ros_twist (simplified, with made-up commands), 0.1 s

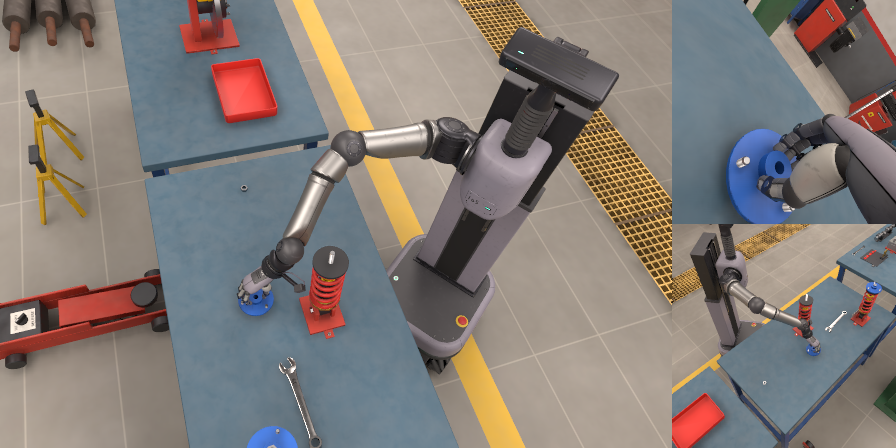R 633 -361 27, 2 1 -100, 84 -54 1, 28, tips 13 19 104, 18 59 105, 3 61 105, -10 55 102. Base. Camera 1082 65 1349, -49 -25 -83, -57 81 9

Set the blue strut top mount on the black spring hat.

twist: {linear: {x: 0.000, y: 0.000, z: 0.000}, angular: {x: 0.00, y: 0.00, z: 0.00}}
gripper: {position: 0.013}
thumb: {thumb_x: 0.000, thumb_y: 0.000, thumb_z: 0.000}
index: {index_x: 0.000, index_y: 0.000, index_z: 0.000}
middle: {middle_x: 0.000, middle_y: 0.000, middle_z: 0.000}
ring: {ring_x: 0.000, ring_y: 0.000, ring_z: 0.000}
cmd_vel: {linear: {x: 0.000, y: 0.000}, angular: {z: 0.00}}
